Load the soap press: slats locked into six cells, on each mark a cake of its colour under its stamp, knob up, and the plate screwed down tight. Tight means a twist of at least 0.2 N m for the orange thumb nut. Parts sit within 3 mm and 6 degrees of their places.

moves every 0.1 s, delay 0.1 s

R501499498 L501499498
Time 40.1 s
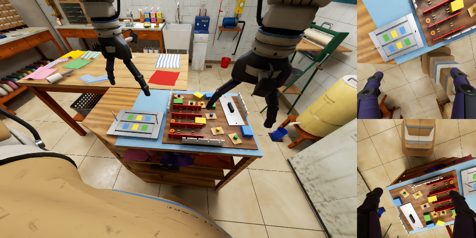C549 R534555300500600500410500544126t500426646i500574647e558486249 L454557335500600500590500456126t500575646i500426647e411480297 E525548

B500500502
B500499507
L500498498 B500498514
B500497521
B500497528
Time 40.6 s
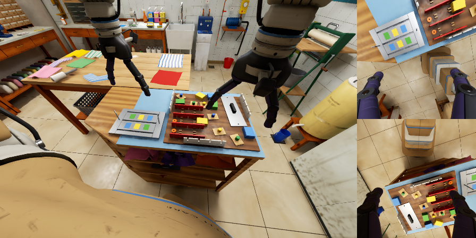C549 R534555300500600500410500544126t500426646i500574647e558486248 L454557334500600500590500456126t500575646i500426647e412480298 E525548

B500496535
B500495542
B500494548
B500494554
B500493561
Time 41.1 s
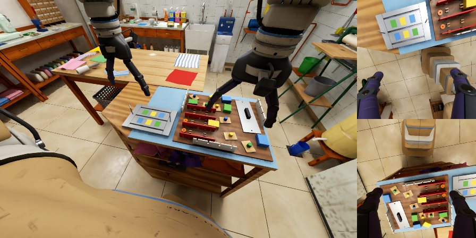C549 R534555300500600500410500544126t500426646i500574647e558486248 L454557334500600500590500456126t500575646i500426647e413480299 E525548

B500492566
B500491570
B500491576
B500491579
B501490582
